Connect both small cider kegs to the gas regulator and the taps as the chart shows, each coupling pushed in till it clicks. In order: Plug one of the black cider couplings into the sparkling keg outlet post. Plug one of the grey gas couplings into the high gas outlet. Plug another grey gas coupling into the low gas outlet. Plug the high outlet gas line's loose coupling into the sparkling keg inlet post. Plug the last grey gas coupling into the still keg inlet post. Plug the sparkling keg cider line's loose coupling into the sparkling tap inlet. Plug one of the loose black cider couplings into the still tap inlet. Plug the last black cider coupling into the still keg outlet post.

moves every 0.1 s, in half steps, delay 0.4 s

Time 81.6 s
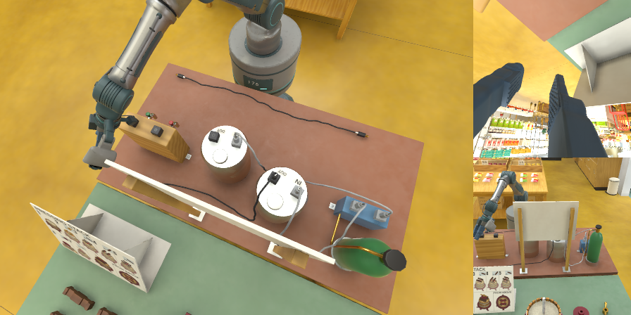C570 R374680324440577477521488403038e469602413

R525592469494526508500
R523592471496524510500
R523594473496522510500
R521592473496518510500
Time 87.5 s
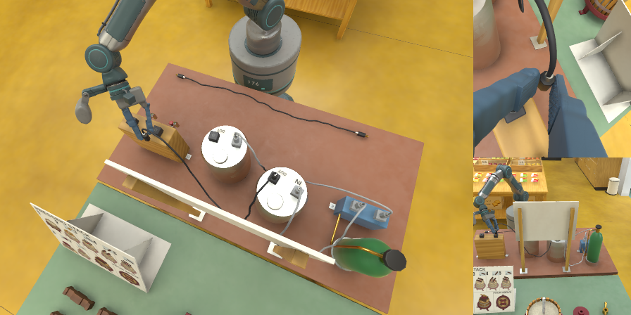C570 R411677333523573436412488455018e465594431

hold
hold
hold
hold
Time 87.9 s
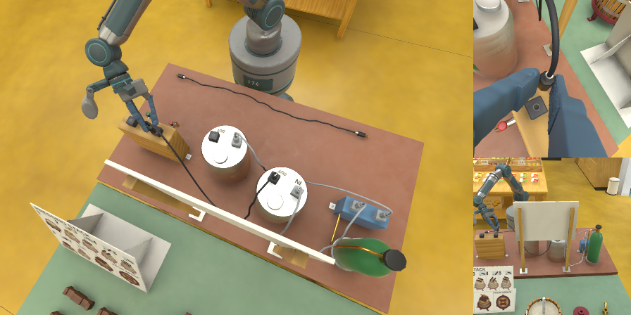C570 R415676338531571437411497454018e465593433

R495502520
R485506535500500502500
R485510535
R493514524
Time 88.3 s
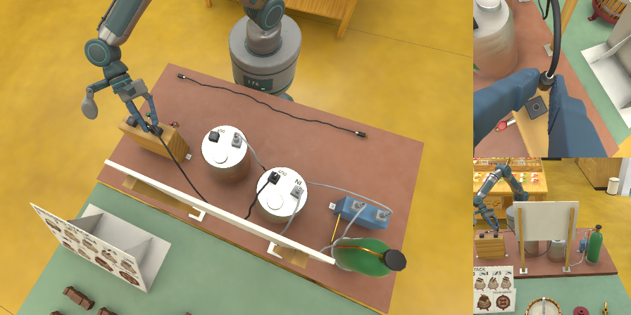C570 R415676338531571437411498454018e465593433

R499516512
R500514506
R502514502
R502514502
